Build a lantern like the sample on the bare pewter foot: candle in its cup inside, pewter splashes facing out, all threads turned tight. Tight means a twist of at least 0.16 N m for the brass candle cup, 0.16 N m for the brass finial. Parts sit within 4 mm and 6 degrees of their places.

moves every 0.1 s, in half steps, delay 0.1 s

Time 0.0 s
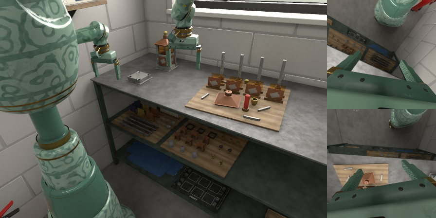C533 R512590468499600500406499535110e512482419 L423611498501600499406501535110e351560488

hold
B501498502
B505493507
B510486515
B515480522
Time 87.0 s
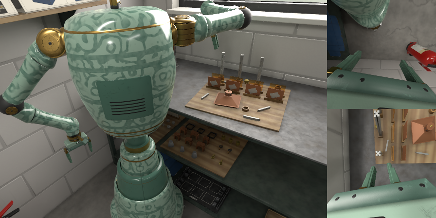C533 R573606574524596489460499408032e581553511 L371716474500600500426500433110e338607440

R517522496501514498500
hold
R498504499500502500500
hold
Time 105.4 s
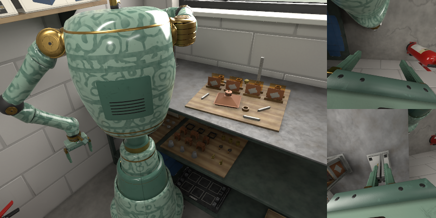C533 R453613581500600500439500421016e521554551 L371716474500600500426500433110e337607440

R479520498
R496516500
hold
hold
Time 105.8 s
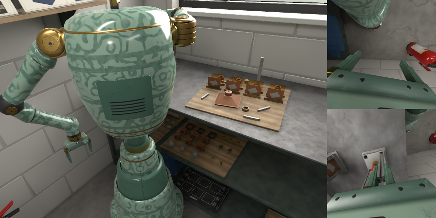C533 R449617580500600500439500421016e515556552 L371716475500600500426500433110e337607440

hold
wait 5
R501498498
R502502496
R502506494
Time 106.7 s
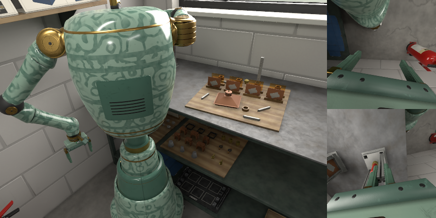C533 R449617580500600500439500421016e515556552 L371716474500600500426500433110e337607440

R502508496499500497500
R503508499
R501508498
R501506498
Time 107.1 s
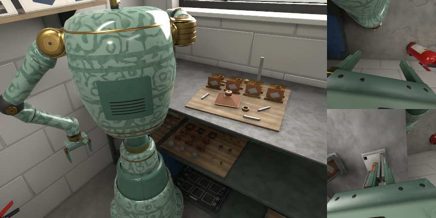C533 R449619580501600499439500421016e515557552 L371716474500600500426500433110e337607440

R501506498
R501508498
R501508498
R500508500
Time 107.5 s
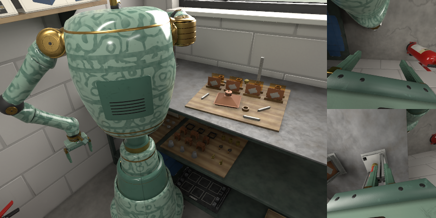C533 R449621580501600499439500421016e515558552 L371716474500600500426500433110e337607440

R500508500
R501508498
R501506498
R500506500
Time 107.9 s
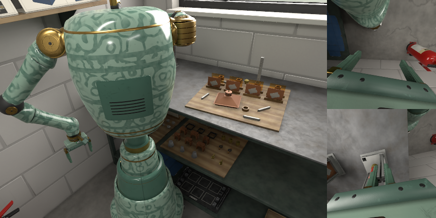C533 R449623580501600499439500421016e515559552 L371716474500600500426500433110e337607440

R500504500
R501502498
R501502498
hold
R500504500
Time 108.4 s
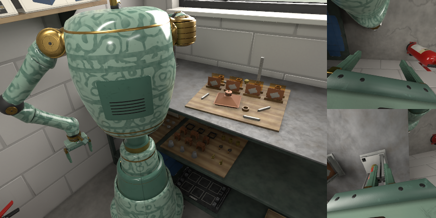C533 R449625580501600499439500421016e514560552 L371716474500600500426500433110e337607440

hold
hold
R500498500
hold
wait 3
